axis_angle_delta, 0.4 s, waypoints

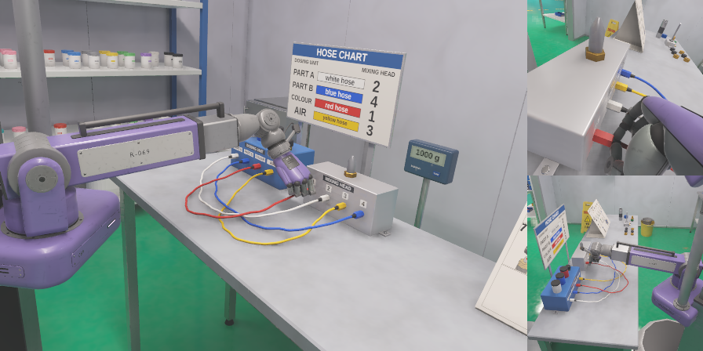R 619 318 40, 23 30 -92, 61 -78 -11, 0, tips 15 38 104, 19 56 104, 7 32 70, -8 29 64, -17 31 56. Base. Camera 581 -795 479, -7 94 -33, 99 9 6

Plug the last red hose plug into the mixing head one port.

position: -0.4 -0.3 -0.1; rotation: -0.60 0.72 0.35 0.4; thumb: 0.3 0.5 -0.3; index: 0.1 -0.5 -0.3; middle: 0.0 0.0 0.0; ring: 0.0 0.0 -0.1; little: 0.1 0.0 0.2
